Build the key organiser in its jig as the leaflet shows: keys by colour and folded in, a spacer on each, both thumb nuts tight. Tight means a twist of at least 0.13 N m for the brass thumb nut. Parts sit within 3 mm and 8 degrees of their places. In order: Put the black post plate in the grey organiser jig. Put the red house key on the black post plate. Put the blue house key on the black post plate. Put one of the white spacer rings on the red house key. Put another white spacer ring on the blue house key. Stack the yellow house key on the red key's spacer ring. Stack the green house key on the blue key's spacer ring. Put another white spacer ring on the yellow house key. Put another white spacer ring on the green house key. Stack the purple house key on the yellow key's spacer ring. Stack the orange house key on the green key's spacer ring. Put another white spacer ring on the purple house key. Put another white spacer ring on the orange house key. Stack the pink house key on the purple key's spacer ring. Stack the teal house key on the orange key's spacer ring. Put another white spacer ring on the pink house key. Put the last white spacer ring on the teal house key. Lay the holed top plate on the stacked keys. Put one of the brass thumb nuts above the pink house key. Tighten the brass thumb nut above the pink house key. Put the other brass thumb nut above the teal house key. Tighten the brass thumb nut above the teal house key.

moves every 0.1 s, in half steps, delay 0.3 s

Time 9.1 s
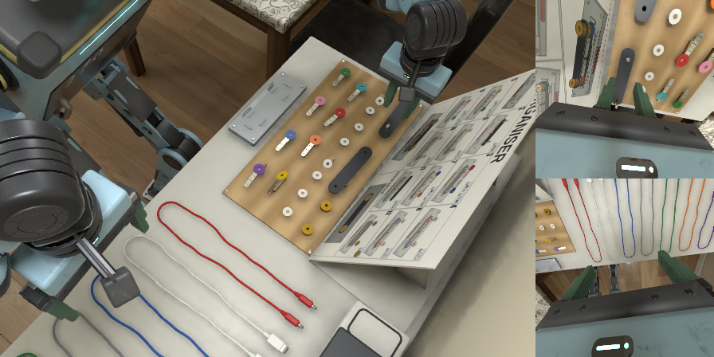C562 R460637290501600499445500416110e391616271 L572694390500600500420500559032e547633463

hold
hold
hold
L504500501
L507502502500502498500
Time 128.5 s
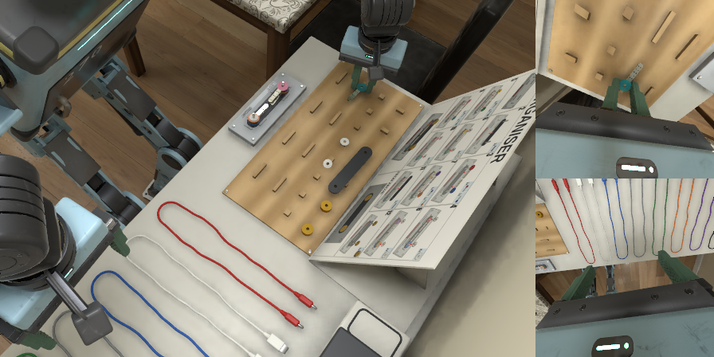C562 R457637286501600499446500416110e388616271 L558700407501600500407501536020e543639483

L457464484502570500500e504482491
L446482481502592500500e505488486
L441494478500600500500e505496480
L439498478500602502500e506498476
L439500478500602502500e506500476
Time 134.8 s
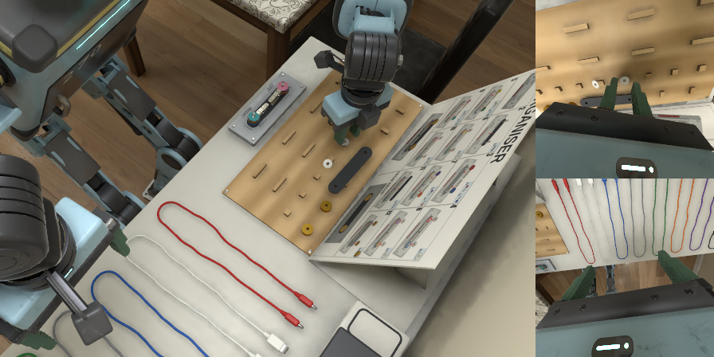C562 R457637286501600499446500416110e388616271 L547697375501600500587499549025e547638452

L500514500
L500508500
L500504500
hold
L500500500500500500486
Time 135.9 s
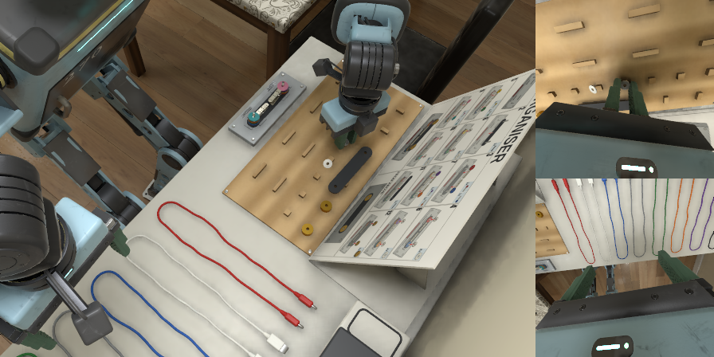C562 R457637286501600499446500416110e389616271 L547701375501600500587499549015e546640452

hold
L500488500
L497474503
L485460516500494500500
L470454530500486500500
L451464550500476500500
L436480564500470500500e499486554
L431494571502468501500e498490556
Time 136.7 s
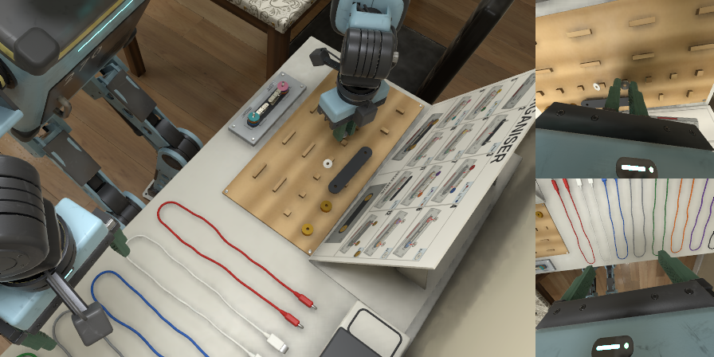C562 R457637286501600499446500416110e389616271 L543693378502600500584499554015e547636455

L429500571502468501500e495496555
L429500570500468502500
L430500567500470502500
L444502555502474501500
L461502541502482501500
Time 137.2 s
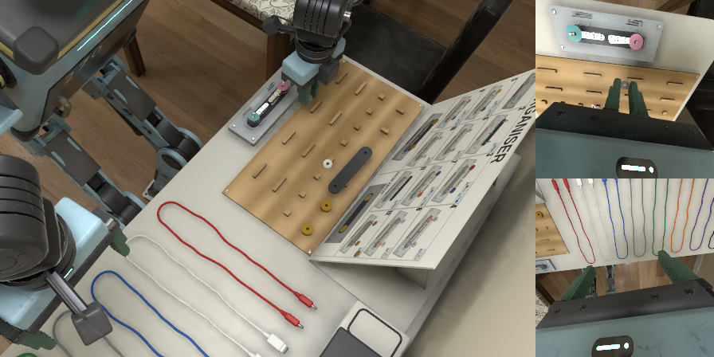C562 R457637286501600499446500416110e388616271 L525690396502600500565499576015e546635471

L479502522500490502500
hold
hold
hold
L507506494
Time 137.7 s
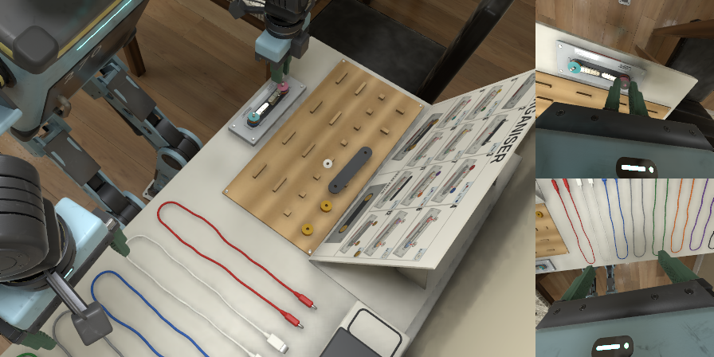C562 R457637286501600499446500416110e388616271 L516690406501600500553499585015e545635477

L512512491
L509514494
L504512499
L500510500
L500510500
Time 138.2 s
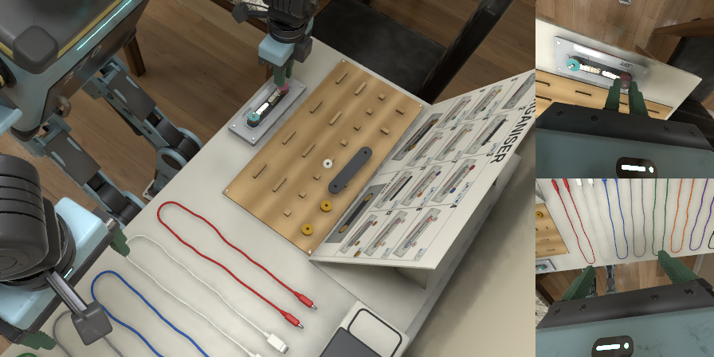C562 R457637286501600499446500416110e388616271 L517692404501600500553499585015e545636476

L500512500
L500512500
L500508500
L500506500
L500504500
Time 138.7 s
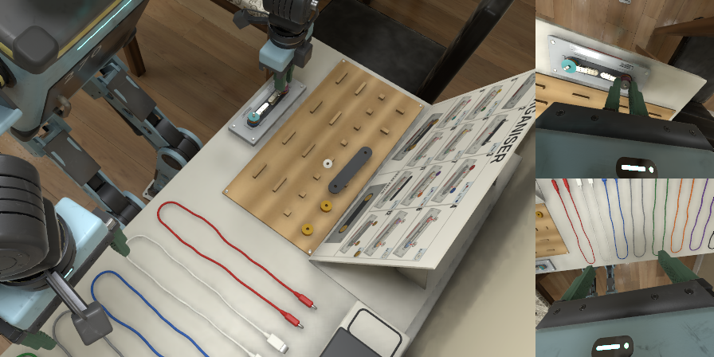C562 R457637286501600499446500416110e388616271 L517696404501600500553499585015e545638476

hold
hold
L500500500500500500510
L500500500500500500509
hold
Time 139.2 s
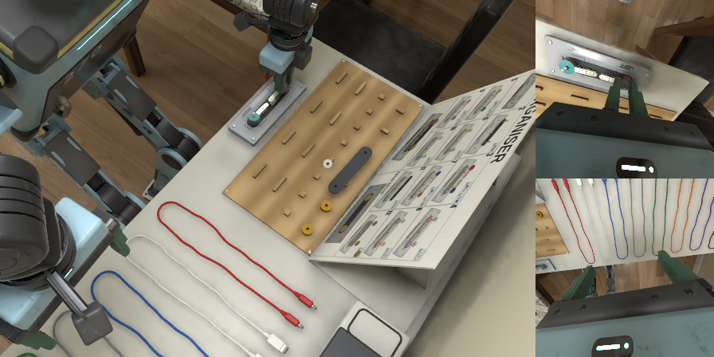C562 R457637286501600499446500416110e388616271 L517696404501600500553499585015e545639476

hold
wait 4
L500496500
L500480500e502484500
L501462498500498500500e501474496
L508464482503482497500
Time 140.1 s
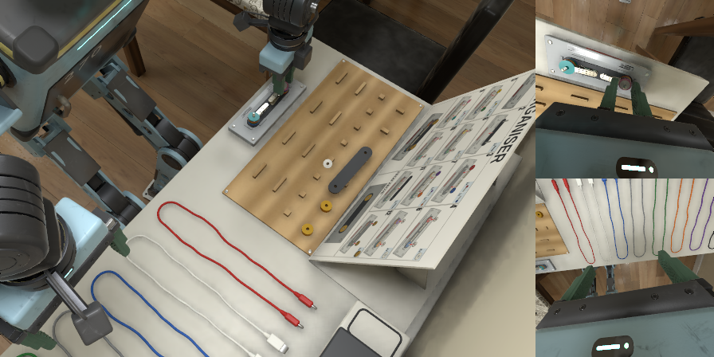C562 R457637286501600499446500416110e388616271 L517696404501600500553499585024e545638476

L519478460508460492500
L531492434511436487500
L542496415512416483500
L546500406511406479500e499486381
L546504406508404473500e488482377
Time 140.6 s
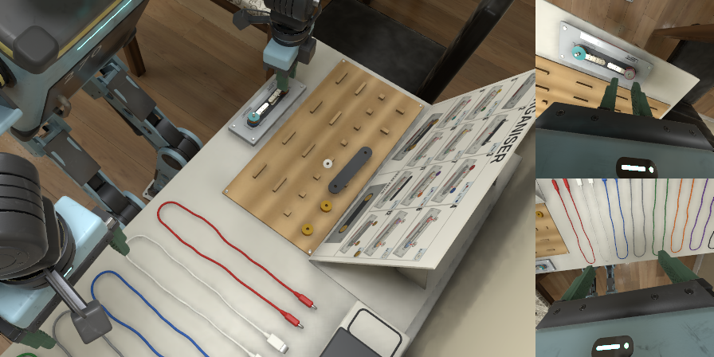C562 R457637286501600499446500416110e388616271 L519690400504600503540496592024e546634470

L544512406507404469500
L544522406504408466500
L536528423501426471500
L527528444500446475500
L515518471499470486500
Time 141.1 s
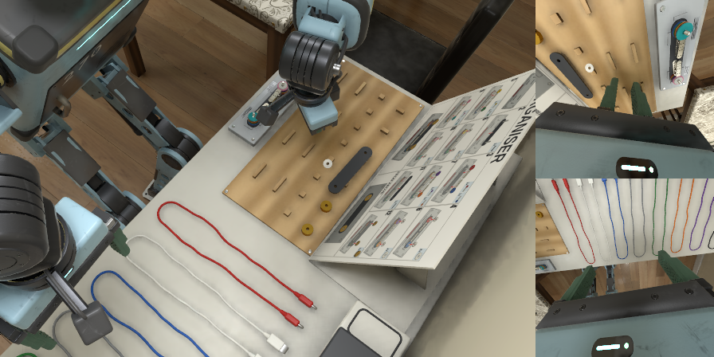C562 R457637286501600499446500416110e388616271 L533690373517596522447490584024e543632432

L506508492499490494500
hold
hold
L503510503
L505518505
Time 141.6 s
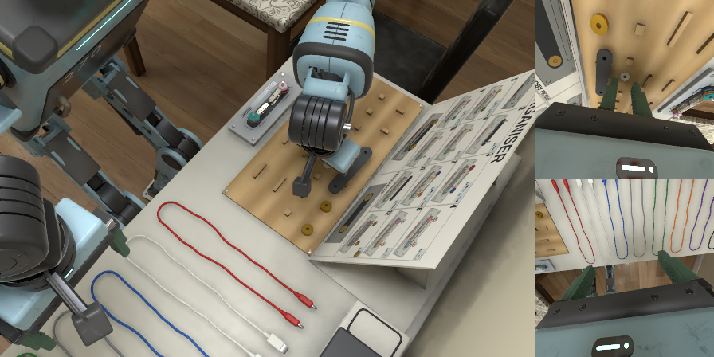C562 R457637286501600499446500416110e388616271 L538695363523593528421501561024e539634423

L506522507
L506522507
L503516505
L502508501
L500504502
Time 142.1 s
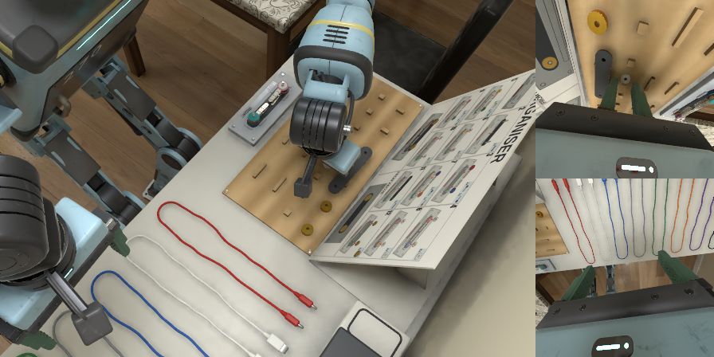C562 R457637286501600499446500416110e388616271 L539699364523593528421501561024e539637424

hold
L500500500
L500500500500500502487
hold
hold
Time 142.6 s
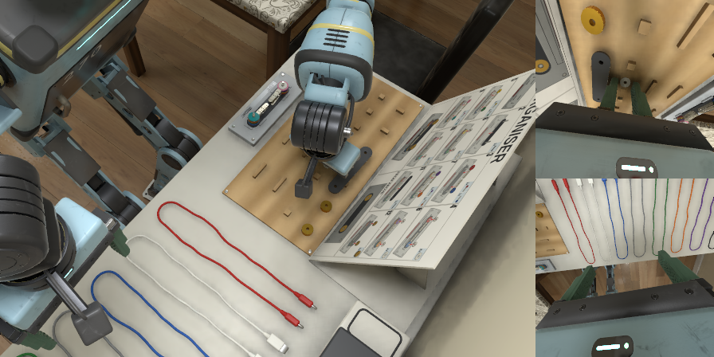C562 R457637286501600499446500416110e388616271 L539701365523593528421501561024e539637424

hold
hold
L500498500500500498493
hold
L500500500
hold
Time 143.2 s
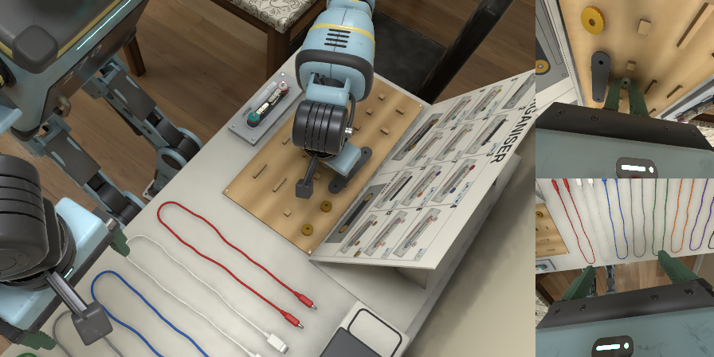C562 R457637286501600499446500416110e388616271 L539700365523593528421501561016e539637424

L500498498
L497490497
L493478496499500502500
L481462505495502503500e507478513
L466452521491500506500e514472530
L443462537488500511500e519486549
L427478545485500514500e518496555
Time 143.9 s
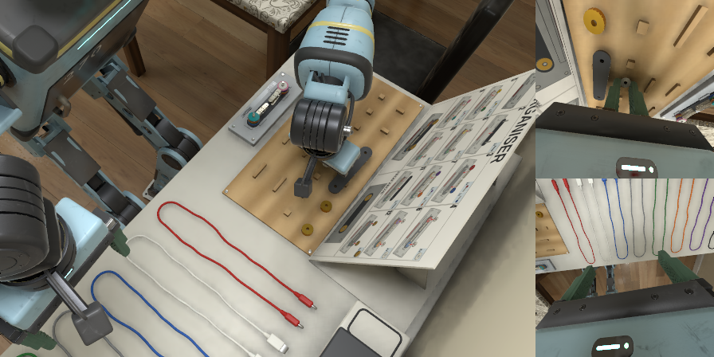C562 R457637286501600499446500416110e388616271 L538697364522594527421501561016e540635425

L420494549483500515500
L420498549483500515500
L418502550484500517500
L422500549484498517500
L436500541485498512500e506510542
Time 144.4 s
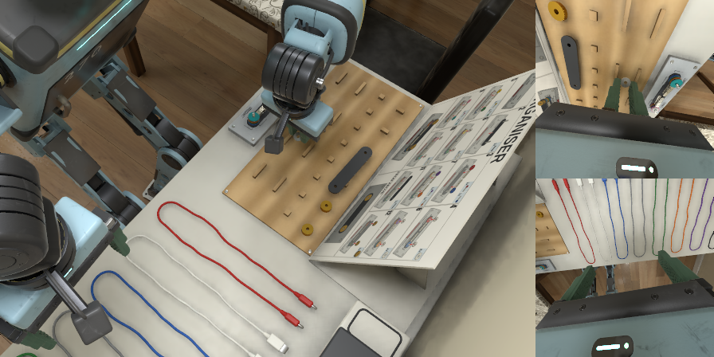C562 R457637286501600499446500416110e388616271 L520690375512598513422501562016e545634440

L454500528490500509500e505504530
L475502515
L492502502499500502500
hold
L500500500
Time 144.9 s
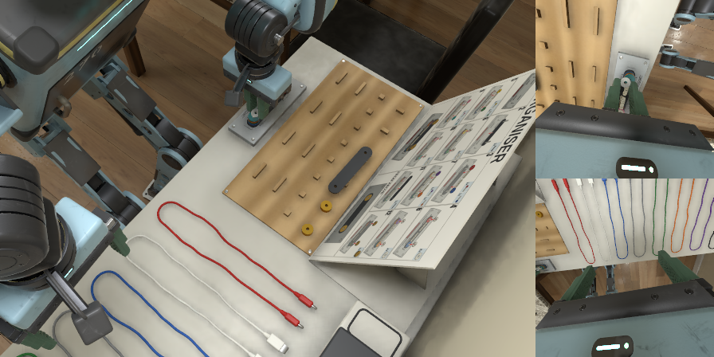C562 R457637286501600499446500416110e388616271 L504690385502600501421501562016e546637448

L500500502
L503506505
L508514508
L506514509
L503512503
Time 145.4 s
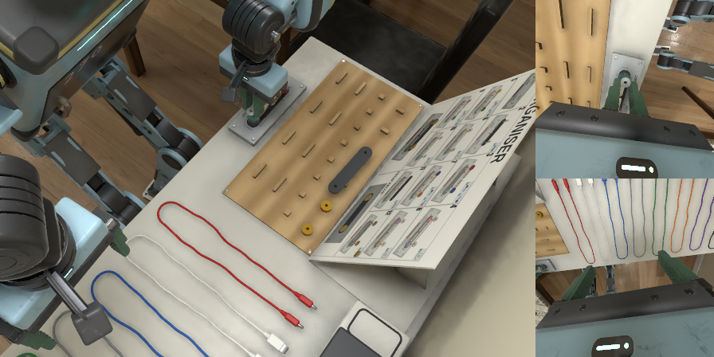C562 R457637286501600499446500416110e388616271 L503691386501600500421501562016e546637450

L500512500
L500512500
L500508500
hold
hold
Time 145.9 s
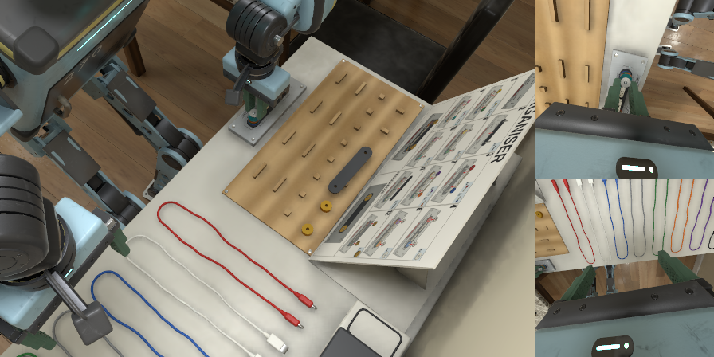C562 R457637286501600499446500416110e388616271 L504695387501600500421501562016e546639451

hold
L500488500
L500478500
L497480497
L494488493
L494494491
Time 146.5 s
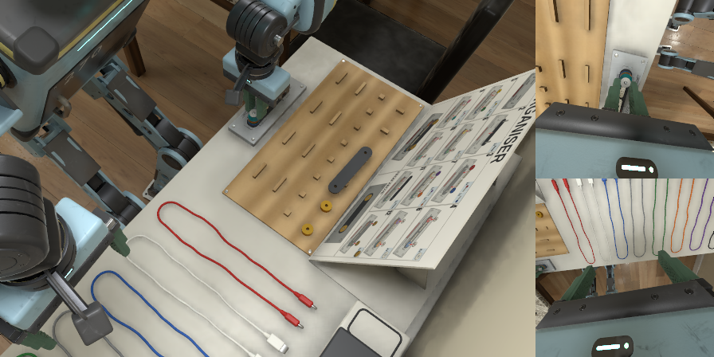C562 R457637286501600499446500416110e388616271 L504693387501600500421501562016e546638451

L496498491
hold
hold
hold
L503508505
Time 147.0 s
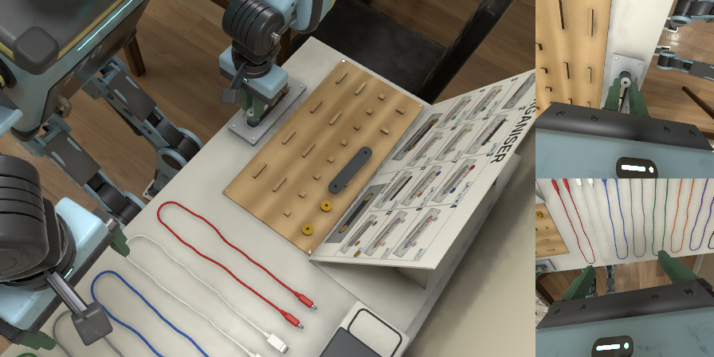C562 R457637286501600499446500416110e388616271 L503691385501600500421501561016e546638448

L507514511
L504514509
L503512503
L500512502
L500512500
L500510500
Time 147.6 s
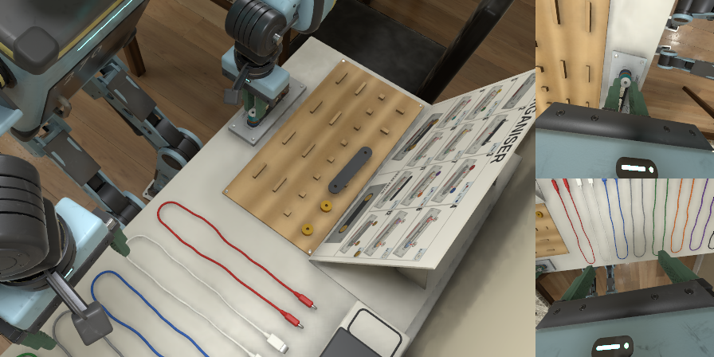C562 R457637286501600499446500416110e388616271 L504693387501600500421501562016e546639451

hold
hold
hold
L500504498
L500508498500500500510
